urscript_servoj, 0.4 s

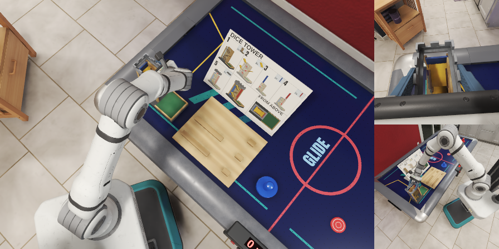R joints 51 42 103 70 53 46, 549 -332 1004, 66 38 -64, 50 -87 -1, 77. Torso joints 588. Base. Camera -57 -289 2103, 29 -10 -95, -31 -95 0
servoj([0.8866, 0.7349, 1.7952, 1.2257, 0.9320, 0.7977])
rq_move(77)
set_torso([0.588])
set_base([0.000, 0.000, 0.0000])

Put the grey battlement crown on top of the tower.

servoj([0.8834, 0.7509, 1.7958, 1.2461, 0.9301, 0.7638])
rq_move(91)
set_base([0.000, 0.000, 0.0001])
